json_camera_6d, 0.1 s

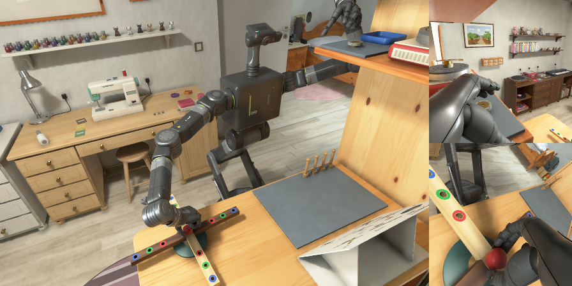R -97 321 914, 9 83 55, 65 -46 60, 38, tips 15 20 125, 24 73 125, 6 73 125, -10 40 66, -21 39 60. L 428 -411 869, -54 84 -2, -21 -11 97, 96, tips 15 12 123, 21 -106 124, 4 -106 125, -13 -107 122, -28 -104 102. Base. Camera 848, -7 -83 -55
{"right": {"position": [-0.097, 0.321, 0.914], "rotation": [-0.752, -0.305, 0.584, 0.654, -0.462, 0.599], "gripper": 0.038, "thumb": [0.015, 0.020, 0.125], "index": [0.024, 0.073, 0.125], "middle": [0.006, 0.073, 0.125], "ring": [-0.010, 0.040, 0.066], "little": [-0.021, 0.039, 0.060]}, "left": {"position": [0.428, -0.411, 0.869], "rotation": [-0.816, -0.526, -0.240, -0.213, -0.113, 0.970], "gripper": 0.096, "thumb": [0.015, 0.012, 0.123], "index": [0.021, -0.106, 0.124], "middle": [0.004, -0.106, 0.125], "ring": [-0.013, -0.107, 0.122], "little": [-0.028, -0.104, 0.102]}, "base": [0.000, 0.000, 0.000]}

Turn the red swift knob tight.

{"right": {"position": [-0.097, 0.321, 0.914], "rotation": [-0.782, -0.302, 0.546, 0.620, -0.470, 0.629], "gripper": 0.037, "thumb": [0.015, 0.021, 0.125], "index": [0.024, 0.072, 0.125], "middle": [0.006, 0.073, 0.125], "ring": [-0.010, 0.040, 0.065], "little": [-0.021, 0.039, 0.060]}, "left": {"position": [0.428, -0.411, 0.869], "rotation": [-0.815, -0.527, -0.240, -0.212, -0.113, 0.971], "gripper": 0.096, "thumb": [0.015, 0.012, 0.123], "index": [0.021, -0.106, 0.124], "middle": [0.004, -0.106, 0.125], "ring": [-0.013, -0.107, 0.122], "little": [-0.028, -0.104, 0.102]}, "base": [0.000, 0.000, 0.000]}
